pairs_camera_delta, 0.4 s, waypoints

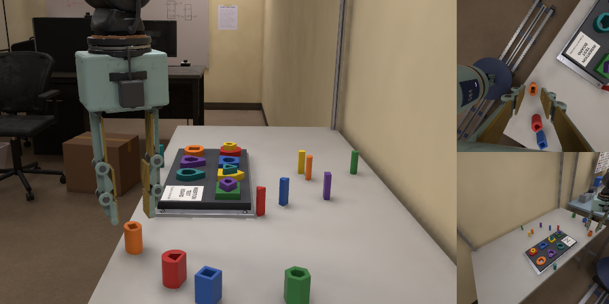R -157 83 737, 0 95 30, 90 -13 41, 46. Base. Camera 378, 1 -96 -29

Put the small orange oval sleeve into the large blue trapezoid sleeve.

position x=+0 y=+24 z=+7 rotation rx=-0.6 ry=-0.3 rz=+0.2 grip=+1 | base forward=+0 left=+0 turn_left=+0.0
